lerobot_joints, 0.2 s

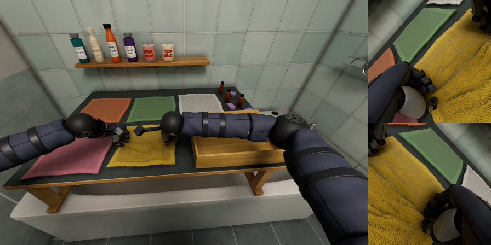R joints 85 15 -90 97 47 -77 76, 562 49 15, 4 1 -100, 98 19 4, 13, tips 16 36 122, 21 63 125, 4 65 125, -12 61 122, -28 62 109. L joints 79 61 -83 111 58 -60 44, 564 238 15, 4 0 -100, -97 23 -4, 14, tips 16 -37 122, 21 -63 125, 4 -68 125, -12 -61 122, -28 -64 109. Torso joints 542. Base. Head -3 39. Camera 135 -5 465, 78 -4 -63, -5 -100 0
{"right_j1.pos": 84.9, "right_j2.pos": 15.0, "right_j3.pos": -90.4, "right_j4.pos": 97.1, "right_j5.pos": 47.0, "right_j6.pos": -77.1, "right_j7.pos": 75.9, "right_grip.pos": 14, "right_thumb_x.pos": 16.1, "right_thumb_y.pos": 35.7, "right_thumb_z.pos": 122.4, "right_index_x.pos": 20.9, "right_index_y.pos": 62.6, "right_index_z.pos": 124.7, "right_middle_x.pos": 4.3, "right_middle_y.pos": 65.4, "right_middle_z.pos": 125.1, "right_ring_x.pos": -12.1, "right_ring_y.pos": 60.6, "right_ring_z.pos": 121.7, "right_little_x.pos": -27.6, "right_little_y.pos": 62.0, "right_little_z.pos": 109.3, "left_j1.pos": 78.8, "left_j2.pos": 60.7, "left_j3.pos": -82.8, "left_j4.pos": 111.3, "left_j5.pos": 57.6, "left_j6.pos": -59.7, "left_j7.pos": 44.1, "left_grip.pos": 14, "left_thumb_x.pos": 16.0, "left_thumb_y.pos": -36.5, "left_thumb_z.pos": 122.2, "left_index_x.pos": 20.9, "left_index_y.pos": -62.5, "left_index_z.pos": 124.5, "left_middle_x.pos": 4.4, "left_middle_y.pos": -67.6, "left_middle_z.pos": 124.6, "left_ring_x.pos": -12.4, "left_ring_y.pos": -61.2, "left_ring_z.pos": 121.5, "left_little_x.pos": -27.7, "left_little_y.pos": -63.6, "left_little_z.pos": 109.3, "t1.pos": 542.1, "forward.pos": 0.0, "left.pos": 0.0, "turn_left.pos": 0.0, "pan.pos": -2.9, "tilt.pos": 38.9}

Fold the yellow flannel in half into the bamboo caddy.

{"right_j1.pos": 84.6, "right_j2.pos": 14.9, "right_j3.pos": -90.7, "right_j4.pos": 96.6, "right_j5.pos": 47.2, "right_j6.pos": -77.0, "right_j7.pos": 75.7, "right_grip.pos": 17, "right_thumb_x.pos": 15.6, "right_thumb_y.pos": 33.8, "right_thumb_z.pos": 123.0, "right_index_x.pos": 20.9, "right_index_y.pos": 61.7, "right_index_z.pos": 124.4, "right_middle_x.pos": 4.3, "right_middle_y.pos": 64.7, "right_middle_z.pos": 125.3, "right_ring_x.pos": -12.1, "right_ring_y.pos": 59.3, "right_ring_z.pos": 121.7, "right_little_x.pos": -27.6, "right_little_y.pos": 61.0, "right_little_z.pos": 109.3, "left_j1.pos": 78.5, "left_j2.pos": 60.6, "left_j3.pos": -83.0, "left_j4.pos": 111.0, "left_j5.pos": 57.8, "left_j6.pos": -59.7, "left_j7.pos": 44.0, "left_grip.pos": 19, "left_thumb_x.pos": 14.9, "left_thumb_y.pos": -33.9, "left_thumb_z.pos": 123.7, "left_index_x.pos": 20.9, "left_index_y.pos": -63.7, "left_index_z.pos": 124.9, "left_middle_x.pos": 4.4, "left_middle_y.pos": -67.6, "left_middle_z.pos": 125.2, "left_ring_x.pos": -12.4, "left_ring_y.pos": -62.0, "left_ring_z.pos": 121.5, "left_little_x.pos": -27.7, "left_little_y.pos": -63.5, "left_little_z.pos": 109.3, "t1.pos": 541.5, "forward.pos": -0.2, "left.pos": 0.0, "turn_left.pos": 0.0, "pan.pos": -2.8, "tilt.pos": 38.9}
